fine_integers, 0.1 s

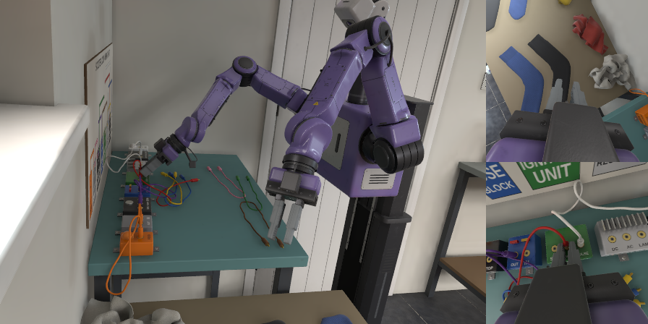R 656 -223 877, 71 -5 -70, -7 -100 0, 10. L 466 445 993, 34 42 -84, 77 -64 -1, 20. Base. Camera 777 1058 1349, -32 -90 -31, -95 30 11
65581,-22332,87732,28759,-1045,11982,995,46623,44527,99288,-25331,-11856,-7452,2033,0,0,0

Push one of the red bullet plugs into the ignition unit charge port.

65598,-22334,87720,28784,-1037,11902,1996,46624,44537,99294,-25332,-11857,-7453,2033,-3,1,-1
